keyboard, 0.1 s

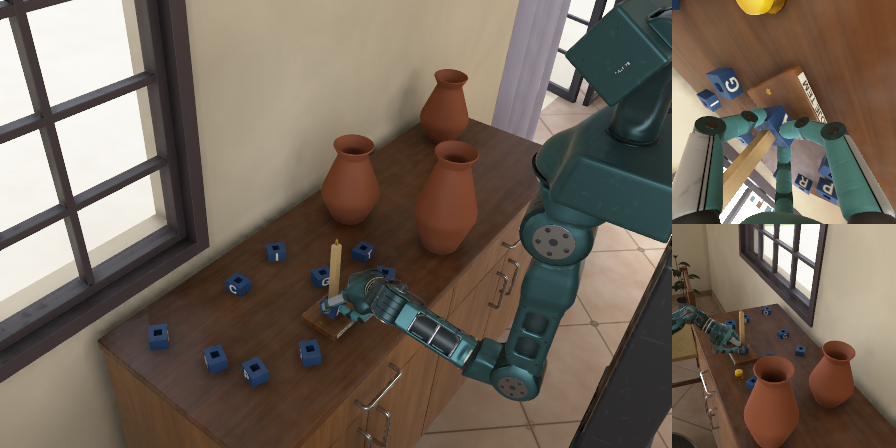R 61 1044 1028, -45 81 37, -22 30 -93, 31, tips 0 -33 152, 3 2 143, -30 17 153. Base. Camera 1094, 3 61 79, 100 -5 0

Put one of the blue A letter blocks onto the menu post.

> f3 x15
